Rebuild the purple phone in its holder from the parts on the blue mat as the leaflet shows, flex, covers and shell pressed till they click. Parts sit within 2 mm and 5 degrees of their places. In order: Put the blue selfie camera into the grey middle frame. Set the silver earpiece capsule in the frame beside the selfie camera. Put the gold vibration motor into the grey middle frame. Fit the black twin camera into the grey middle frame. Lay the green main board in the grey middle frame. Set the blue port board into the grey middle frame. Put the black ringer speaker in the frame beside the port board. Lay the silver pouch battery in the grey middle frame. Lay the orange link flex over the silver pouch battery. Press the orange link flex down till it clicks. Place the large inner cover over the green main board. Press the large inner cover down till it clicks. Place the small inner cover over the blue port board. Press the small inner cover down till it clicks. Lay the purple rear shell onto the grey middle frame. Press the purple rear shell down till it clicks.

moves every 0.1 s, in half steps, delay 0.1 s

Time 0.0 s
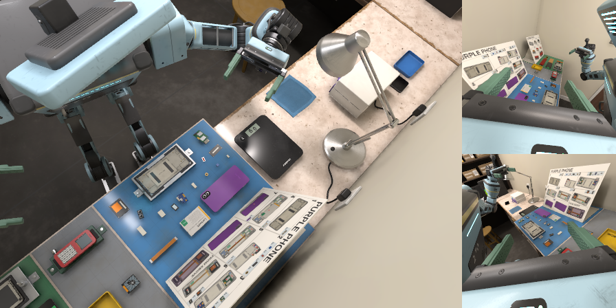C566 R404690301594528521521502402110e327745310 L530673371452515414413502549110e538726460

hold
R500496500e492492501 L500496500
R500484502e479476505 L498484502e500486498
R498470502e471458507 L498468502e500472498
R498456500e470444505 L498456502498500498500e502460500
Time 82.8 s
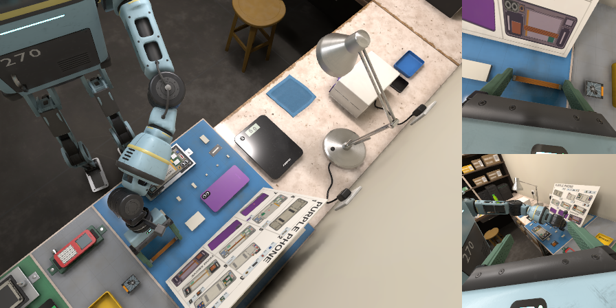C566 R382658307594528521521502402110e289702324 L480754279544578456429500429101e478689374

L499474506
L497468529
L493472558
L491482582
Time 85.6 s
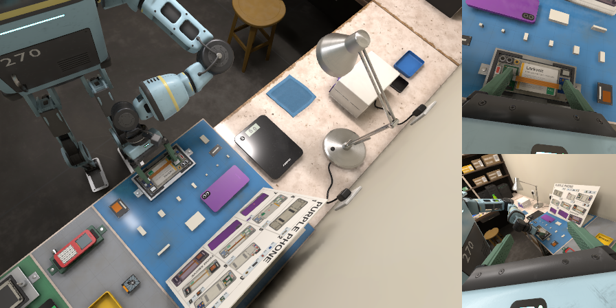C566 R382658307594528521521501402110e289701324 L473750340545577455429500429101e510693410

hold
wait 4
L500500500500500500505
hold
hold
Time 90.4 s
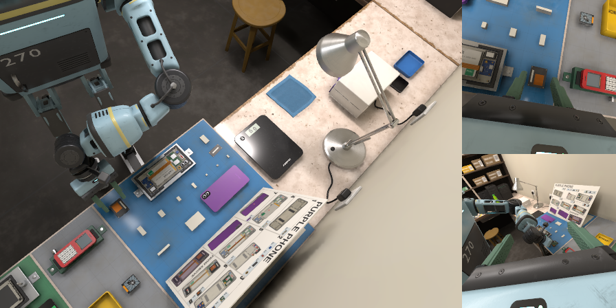C566 R382658307594528521521501402110e289701324 L441746312541581459429501430049e483688377

hold
L502508498
L505516493
L509520491
L511520490
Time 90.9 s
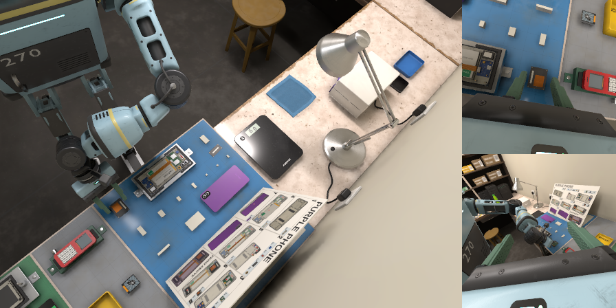C566 R382658307594528521521501402110e289701324 L442749311541582459429501430049e482689377

L509520492
L505518493500500502500
L501514496
L500508500
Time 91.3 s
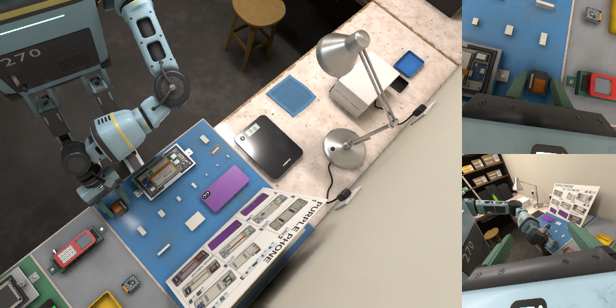C566 R382658307594528521521501402110e289702324 L444752309541582460429500429049e482691378

L500506502
hold
hold
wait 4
L500500500500500500490
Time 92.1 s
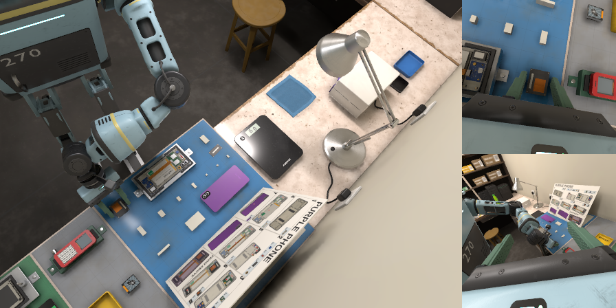C566 R382658307594528521521501402110e289701324 L444753310541582459429500430049e482691378

hold
hold
hold
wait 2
L500488500
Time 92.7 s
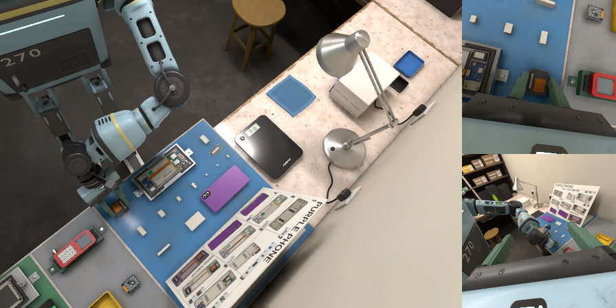C566 R382658307594528521521501402110e289702324 L444753310541582459429500430040e482691378

L505474503
L519468519
L537472541
L556482558e565482540
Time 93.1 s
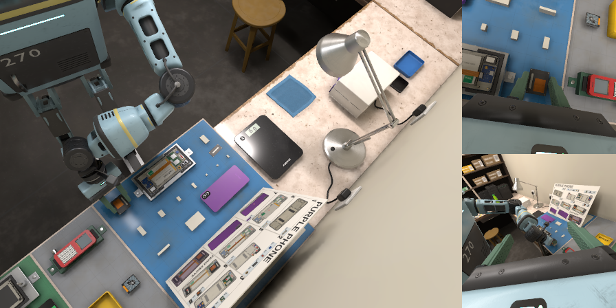C566 R382658306594528521521502402110e289702324 L448747314541582459429500430040e488689381

L566494568
L568498572
L568500572
L571502574
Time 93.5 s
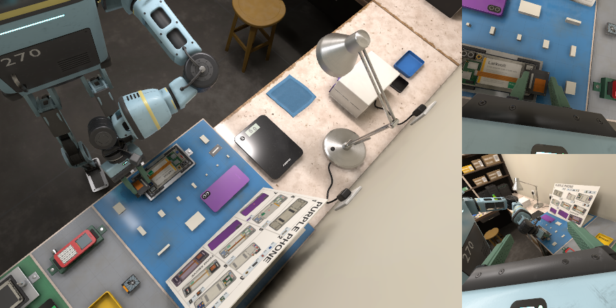C566 R382658307594528521521502402110e289702324 L461746328540582459429500430040e500687391

L569502574e559484578
L568502572e555478580
L563500567e547480579
L556500558e536484575
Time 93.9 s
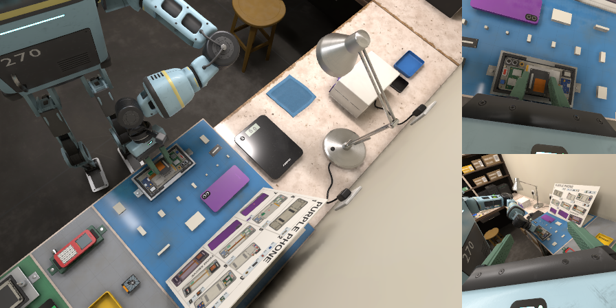C566 R382658307594528521521501402110e289702324 L476746344541582459429500430040e514683408

L544504546e526488561
L525508526
L510512511
L502508502500498500500
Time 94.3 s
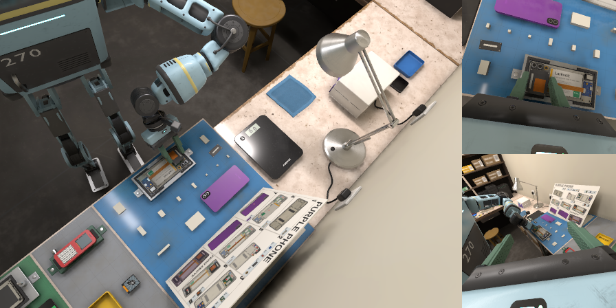C566 R382658307594528521521502402110e289702324 L484747352541582459429500430040e520681422

L500504500
hold
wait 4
L502502498
L502504498
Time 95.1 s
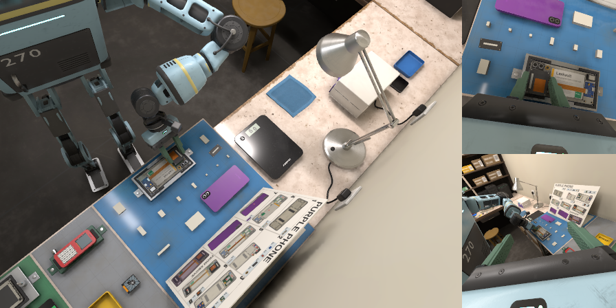C566 R382658307594528521521501402110e289702324 L484748352541582459429500429040e520681422

L500504498
L500504500
L500504500
hold
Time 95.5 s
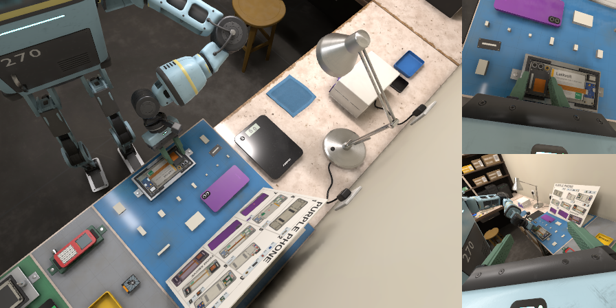C566 R382658307594528521521501402110e289702324 L484749352541582459429500429040e519682422

hold
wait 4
L500500500500502500505
hold
hold
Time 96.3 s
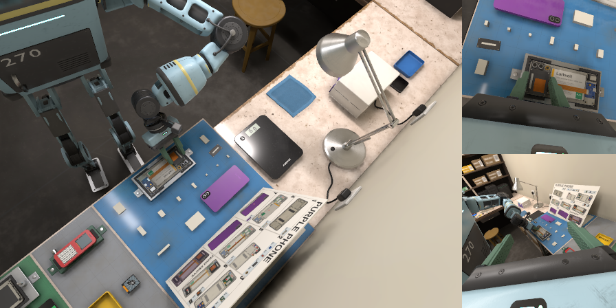C566 R382658307594528521521501402110e289702324 L484749352541582459429500430044e519682422

hold
hold
L500496500
L500494500500500500475
hold
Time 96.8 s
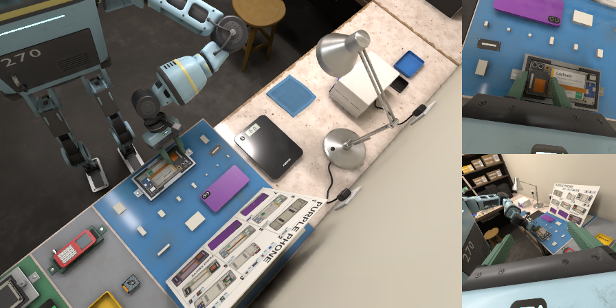C566 R382658307594528521521502402110e289702324 L484749352541582459429500430045e519682422

hold
hold
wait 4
L500502500
L500504500
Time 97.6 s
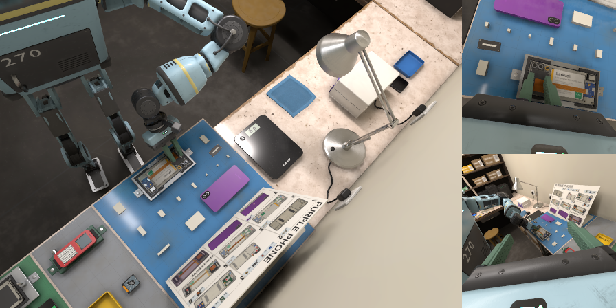C566 R382658307594528521521501402110e289702324 L484749352541582459429500430020e519682422

L500508500
L500512500
L500516500
L500520500
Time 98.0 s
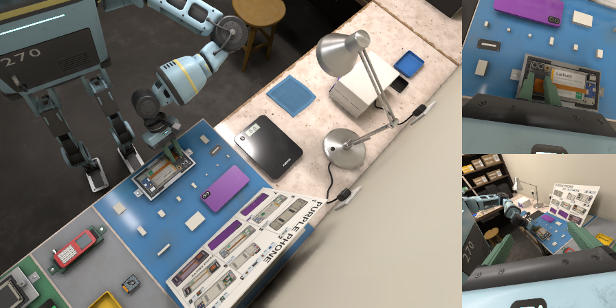C566 R382658307594528521521501402110e289701324 L484749352541581458429500430020e519682422

L500522502
L500522500
L500524500
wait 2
L500510500
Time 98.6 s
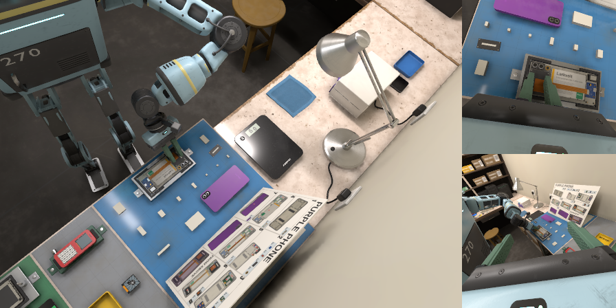C566 R382658307594528521521501402110e289702324 L484749352542580458429500430020e519683422

L500498500
L502490502
L511486506500498500500
L529488514500496500500e512478524
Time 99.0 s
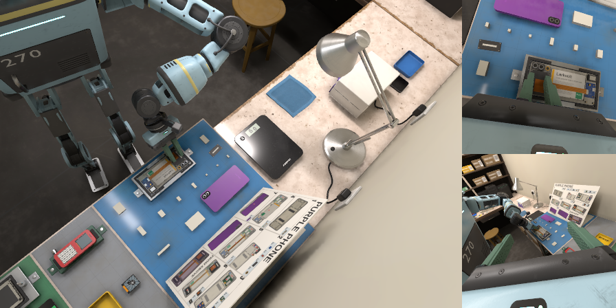C566 R382658306594528521521501402110e289702324 L485748352541581459429500429020e520681423

L548494521502496502500
L563498528503496504500
L572502535503496504500
L575500537503496504500
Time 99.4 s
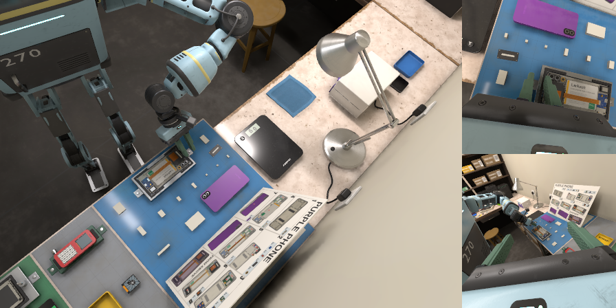C566 R382658307594528521521501402110e289701324 L499747358541583462431500427020e523676436

L572500533503494504535e510472561
L559500527
L544500521502498502500
L529502514
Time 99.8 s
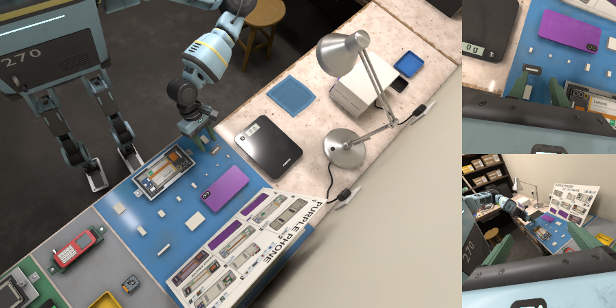C566 R382658307594528521521501402110e289702324 L511747364541584464433500425050e525672445

L515502508500498500500
L507502503
hold
hold
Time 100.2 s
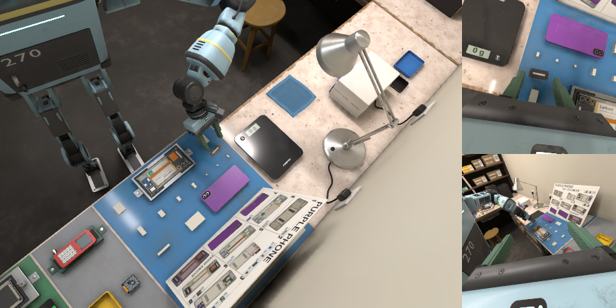C566 R382658307594528521521501402110e289702324 L514747366541584465434500425055e525671449

hold
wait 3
L505508495
L511516490
L512522488
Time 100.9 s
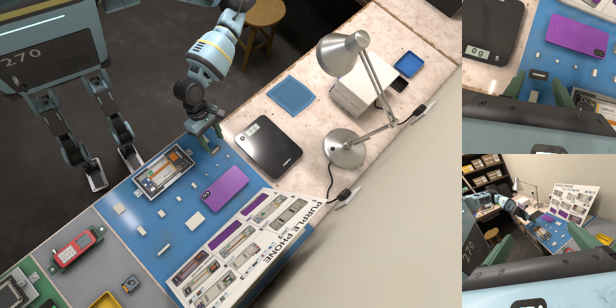C566 R382658307594528521521501402110e289702324 L515748365541584465434501425055e525671449

L512522488
L513522490
L509520491
L503514495502498500500
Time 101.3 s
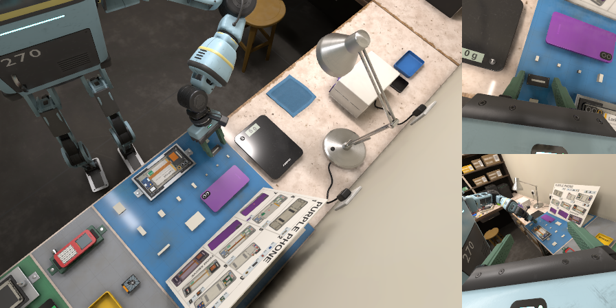C566 R382658307594528521521501402110e289702324 L517753362541584465434500425055e524673446

L502508500
L500504500
L500502500
hold
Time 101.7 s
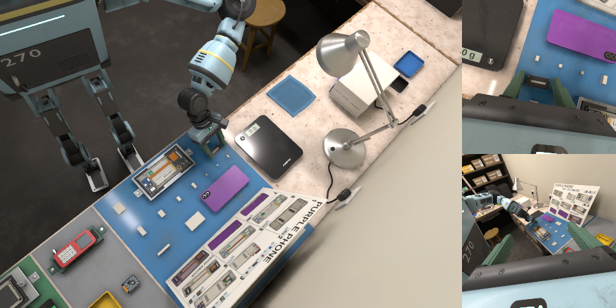C566 R382658307594528521521501402110e289702324 L518755362541585466435501424055e524674445

hold
hold
hold
hold
L500500500500500500490
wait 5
L500488498500502500500
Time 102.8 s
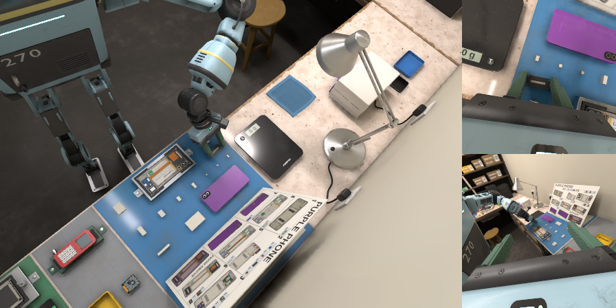C566 R382658307594528521521501402110e289702324 L518755362541585466435501424047e524674445

L495474497500504500500
L478462487498516500500e503478504
L460462478500532500500
L444472467500546500500
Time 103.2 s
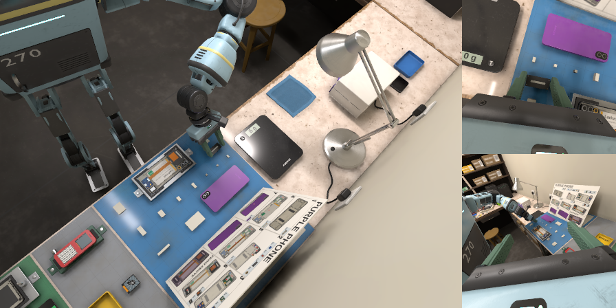C566 R382658307594528521521501402110e289702324 L516750361539584463430501428047e525672445

L431490461500556500500
L429496459500558500500
L429498461500558500500e501492471
L429500461500558502500e501490465
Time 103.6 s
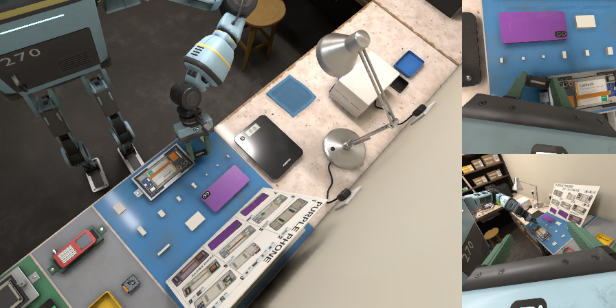C566 R382658307594528521521502402110e289702324 L500746351519585450406501466047e525670440

L429500461500558502500e500492462
L431500461500556500500e499486456
L429500461500558500500
L429496461498558500500
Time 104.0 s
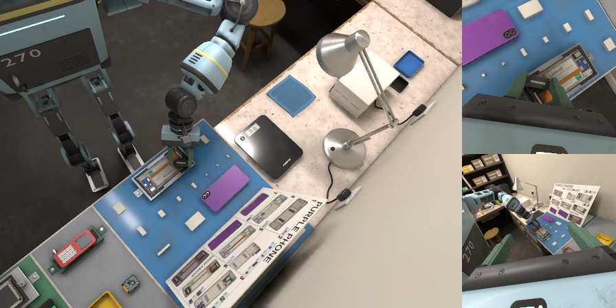C566 R382658307594528521521502402110e289702324 L486747344498585447400501504047e525668433

L429500463500558500500
L431500464500556500500e482470426
L435498464500554500500e478470425
L444500468500546500500e477480435
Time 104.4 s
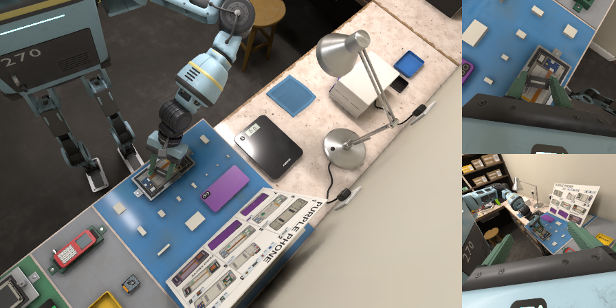C566 R382658307594528521521501402110e289701324 L468746335473585455414501552047e521662414

L456504479500536500500e480492449
L473506486500524500500
L489512496
L498508500500502500500
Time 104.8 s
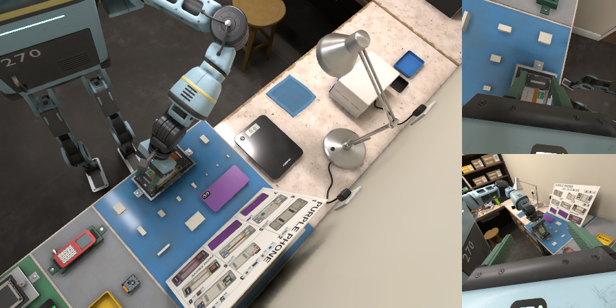C566 R382658306594528521521502402110e289702324 L460747330463585462429500570047e518661407

L500504500
hold
hold
hold
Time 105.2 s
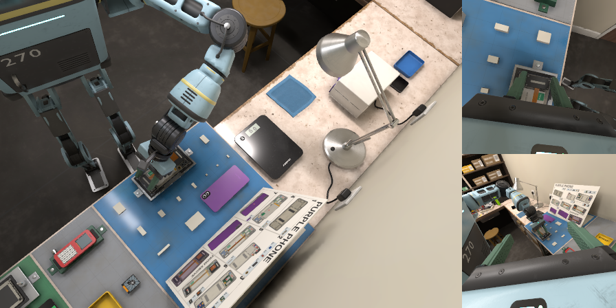C566 R382658307594528521521501402110e289702324 L460748330463585463429500571047e517662407

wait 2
L498502502500502500500
L495504505500504500500
L496506503
L498506500
L500506500
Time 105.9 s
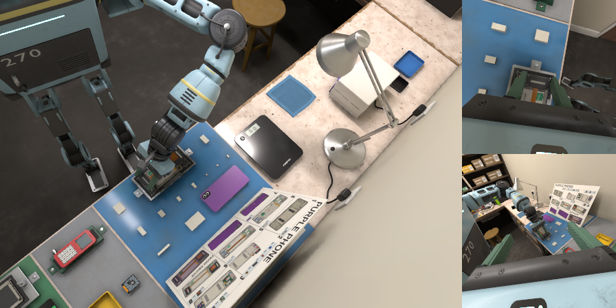C566 R382658307594528521521501402110e289702324 L459749331462585463430500572047e517662406

hold
hold
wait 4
L500502500500500500504
hold
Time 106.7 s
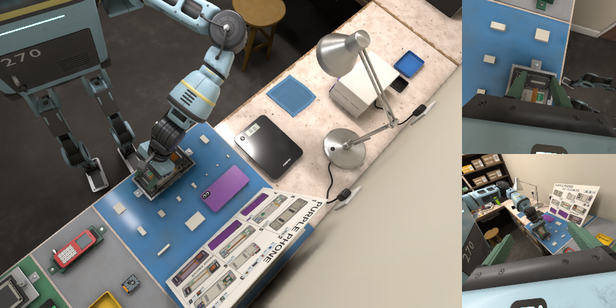C566 R382658307594528521521501402110e289702324 L459750331462585463430500572047e517663406

L500500500
hold
L500498500
L500494500
L500492500500500500476
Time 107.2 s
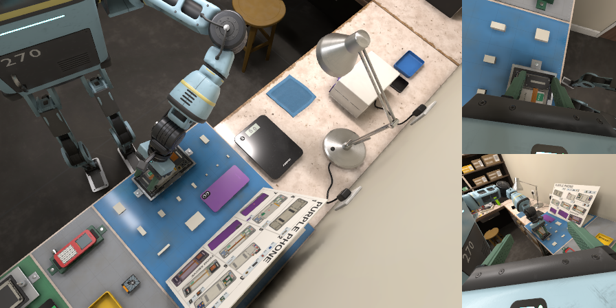C566 R382658307594528521521502402110e289702324 L459750331462585463430500572051e517663406

hold
hold
hold
hold
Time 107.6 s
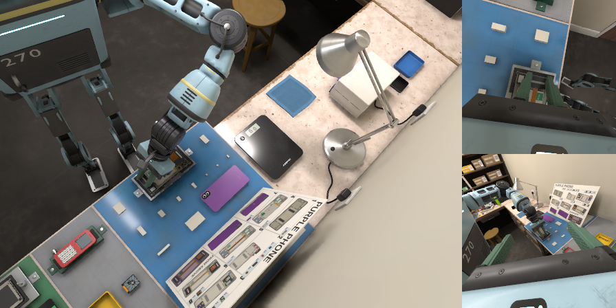C566 R382658307594528521521501402110e289702324 L459749331462585463430500572027e517662407

hold
L500502500
L500506500
L500510502
L500510502
L500516502
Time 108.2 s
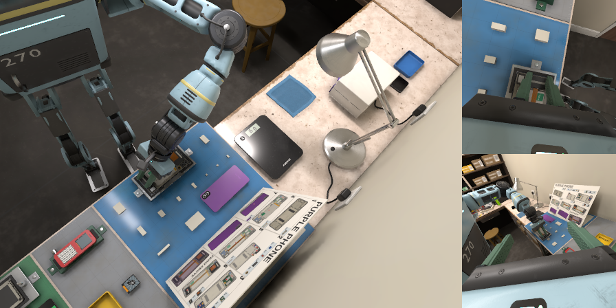C566 R382658307594528521521501402110e289702324 L459750331462585463430500572027e517663407

L500520502
L500522502
L500522502
hold
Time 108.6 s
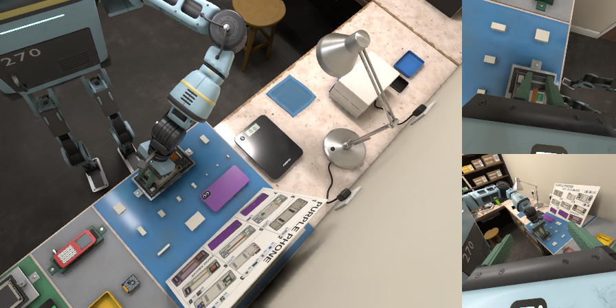C566 R382658307594528521521501402110e289702324 L459750331462584462430500572027e517663407

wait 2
L500510502
L502498502
L509490503
L518484501
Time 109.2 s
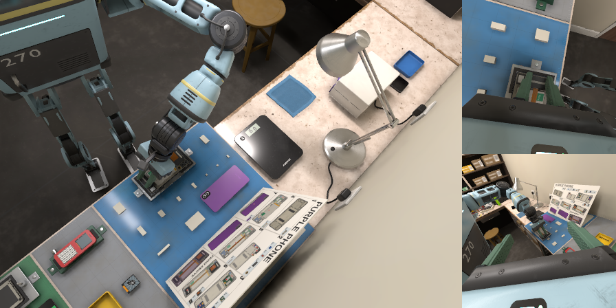C566 R382658306594528521521502402110e289702324 L459750331462585463431500572027e517663407

L544486499498500500500
L573494498
L591500499498500502500
L601502498498498502540
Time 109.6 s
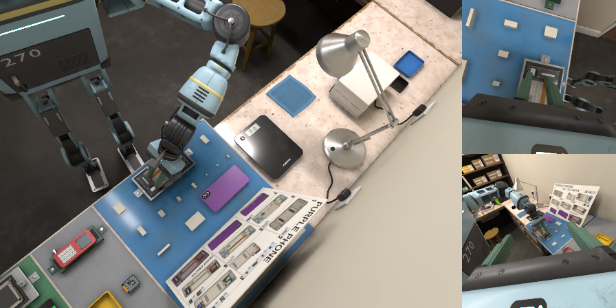C566 R382658307594528521521501402110e289702324 L471747331462584463431500572027e521664415

L605500497496498503540e510516537
L607500499496500503540
L605500499498500500534
L605502499498500500500
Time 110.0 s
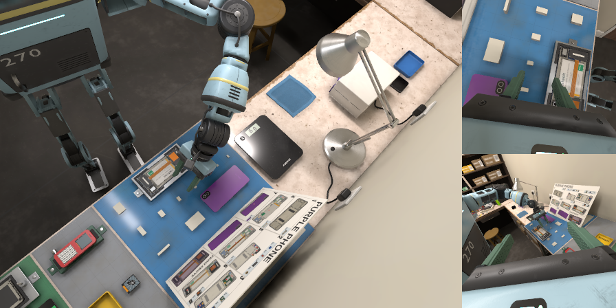C566 R382658307594528521521501402110e289701324 L495747331460583461430500572070e523668422

L603500498
L599502498498500502500
L585500498
L569500499498500500500
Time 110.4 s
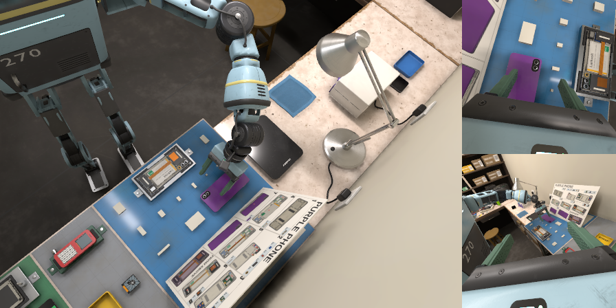C566 R382658307594528521521501402110e289701324 L517747330458581460430499572083e521673421

L544500499
L524502500
L512502498
hold
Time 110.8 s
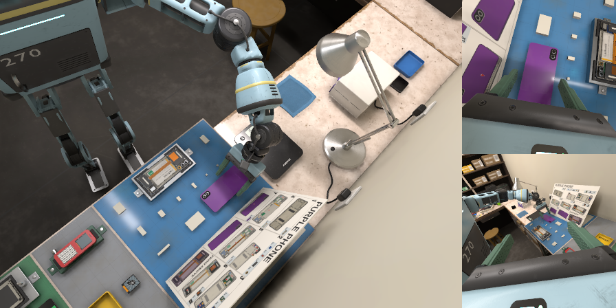C566 R382658307594528521521501402110e289701324 L525747330458581459430500572083e520674419

hold
hold
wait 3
L496506499
L491512495
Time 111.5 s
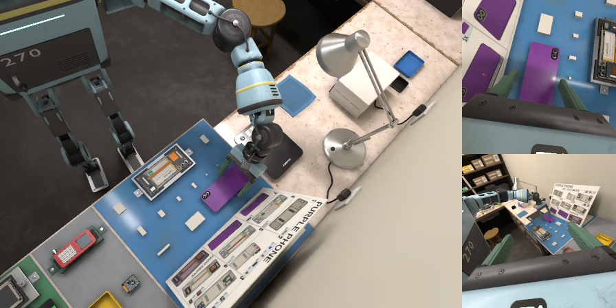C566 R382658307594528521521501402110e289701324 L526747330458581459430500572083e520675419

L487516494500500502500
L487518494
L487518494
L491516495
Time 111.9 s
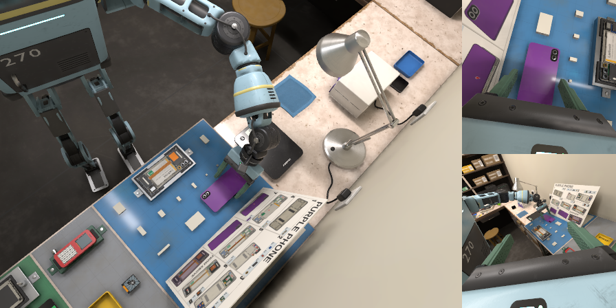C566 R382658307594528521521502402110e289702324 L523751329457581459430499572083e519677417

L495512497
hold
L500504500
hold
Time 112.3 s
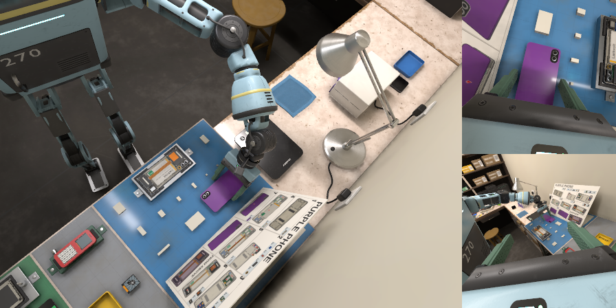C566 R382658307594528521521501402110e289702324 L522753328457581459430499572083e519678417

hold
hold
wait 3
L500500500500500500489
hold
